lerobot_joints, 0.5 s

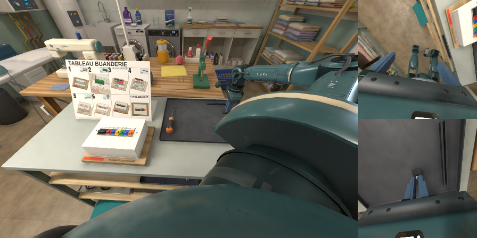R joints 67 101 -89 85 -83 69 -59, 281 -640 39, 2 0 -100, 66 -75 1, 8. L joints 119 45 -83 115 -59 105 -105, 341 161 326, 0 0 -100, 0 -100 0, 110. Torso joints 358. Base. Head -45 44. Camera 87 -58 490, 51 -51 -70, -71 -71 0
{"right_j1.pos": 67.3, "right_j2.pos": 101.1, "right_j3.pos": -88.6, "right_j4.pos": 84.8, "right_j5.pos": -83.1, "right_j6.pos": 68.7, "right_j7.pos": -58.6, "right_grip.pos": 7, "left_j1.pos": 119.1, "left_j2.pos": 45.1, "left_j3.pos": -83.4, "left_j4.pos": 115.3, "left_j5.pos": -59.0, "left_j6.pos": 104.7, "left_j7.pos": -104.6, "left_grip.pos": 100, "t1.pos": 358.2, "forward.pos": 0.0, "left.pos": 0.0, "turn_left.pos": 0.0, "pan.pos": -45.1, "tilt.pos": 44.3}

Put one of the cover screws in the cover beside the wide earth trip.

{"right_j1.pos": 75.8, "right_j2.pos": 103.9, "right_j3.pos": -79.3, "right_j4.pos": 89.6, "right_j5.pos": -86.2, "right_j6.pos": 85.9, "right_j7.pos": -55.2, "right_grip.pos": 0, "left_j1.pos": 119.1, "left_j2.pos": 45.1, "left_j3.pos": -83.5, "left_j4.pos": 115.2, "left_j5.pos": -59.0, "left_j6.pos": 104.7, "left_j7.pos": -104.6, "left_grip.pos": 100, "t1.pos": 358.3, "forward.pos": 0.0, "left.pos": 0.0, "turn_left.pos": 0.0, "pan.pos": -45.1, "tilt.pos": 44.3}
